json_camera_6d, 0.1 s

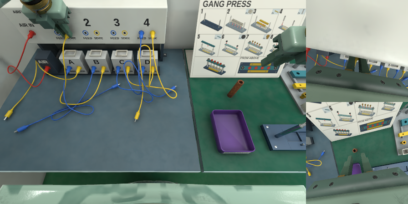R 340 -115 414, 0 18 98, 100 0 0, 26. L -316 -250 529, 0 21 98, 100 0 0, 12. Base. Head 0 59. Camera 508, 0 -52 -86
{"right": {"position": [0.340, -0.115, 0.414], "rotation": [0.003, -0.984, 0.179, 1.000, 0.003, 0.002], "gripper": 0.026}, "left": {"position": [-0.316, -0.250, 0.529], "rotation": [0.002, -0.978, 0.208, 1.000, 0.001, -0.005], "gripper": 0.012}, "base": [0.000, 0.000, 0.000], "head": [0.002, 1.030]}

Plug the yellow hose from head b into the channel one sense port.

{"right": {"position": [0.340, -0.115, 0.415], "rotation": [0.003, -0.984, 0.179, 1.000, 0.003, 0.001], "gripper": 0.026}, "left": {"position": [-0.316, -0.250, 0.530], "rotation": [0.002, -0.978, 0.207, 1.000, 0.001, -0.006], "gripper": 0.026}, "base": [0.000, 0.000, 0.001], "head": [0.002, 1.029]}
